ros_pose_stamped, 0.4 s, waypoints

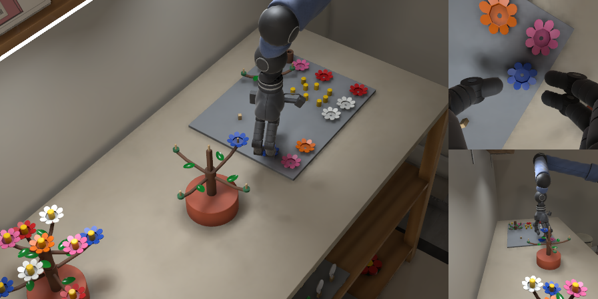R 726 -141 50, -1 4 -100, -12 99 4, 53, tips 0 -38 162, 15 37 164, -15 37 164. Base. Camera 306 1153 1390, 27 -65 -71, -93 -36 -3
pose: {position: {x: 0.7260, y: -0.1406, z: 0.0503}, orientation: {x: 0.059, y: -0.998, z: -0.020, w: 0.005}}
gripper: {position: 0.0528}
thumb: {thumb_x: 0.0000, thumb_y: -0.0385, thumb_z: 0.1623}
index: {index_x: 0.0152, index_y: 0.0370, index_z: 0.1640}
middle: {middle_x: -0.0152, middle_y: 0.0366, middle_z: 0.1637}
base: {forward: 0.0000, left: 0.0000, turn_left: 0.000}

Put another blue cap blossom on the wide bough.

pose: {position: {x: 0.7275, y: -0.1399, z: 0.0186}, orientation: {x: 0.054, y: -0.998, z: -0.020, w: 0.001}}
gripper: {position: 0.0526}
index: {index_x: 0.0152, index_y: 0.0366, index_z: 0.1640}
middle: {middle_x: -0.0152, middle_y: 0.0375, middle_z: 0.1640}
base: {forward: 0.0001, left: 0.0000, turn_left: 0.000}
